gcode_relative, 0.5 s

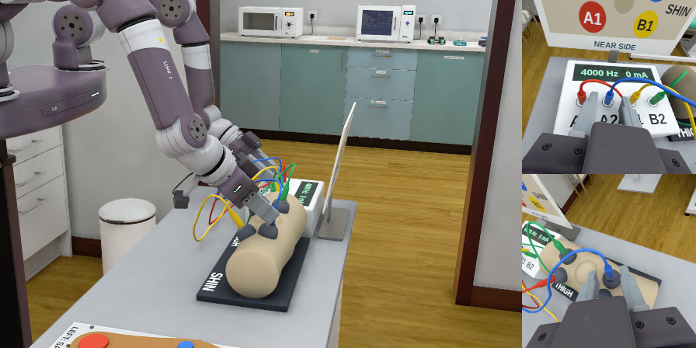R 595 -163 938, 52 50 -69, 57 -81 -15, 35. L 542 207 882, 82 -16 -55, -19 -98 0, 35. Base. Camera 781 -1132 1323, -19 93 -31, 98 20 2

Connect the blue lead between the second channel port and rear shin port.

T1 G91 G1 X-42.0 Y-51.3 Z55.8 A-6.6 B9.7 C1.3 S35.1
T2 G91 G1 X-56.8 Y35.0 Z49.1 A2.2 B12.1 C0.3 S35.1
